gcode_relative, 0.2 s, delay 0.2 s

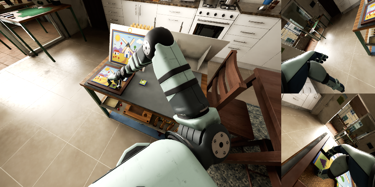R 606 -91 42, 12 10 -99, 80 58 16, 49, tips 13 7 105, 20 68 106, 6 69 106, -8 36 46. L 453 378 261, 0 1 -100, -99 -15 0, 81, tips 13 10 103, 18 -89 104, 3 -89 105, -11 -90 102. Base. Head -30 55. Camera 116 -36 574, 49 -29 -82, -50 -87 0

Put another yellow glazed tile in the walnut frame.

T1 G91 G1 X2.8 Y2.2 Z0.0 A0.2 B-0.7 C-0.1 S58.2
T1 M100 (ring) 0.0 -1.2 4.4
T2 G91 G1 X0.2 Y0.4 Z-0.2
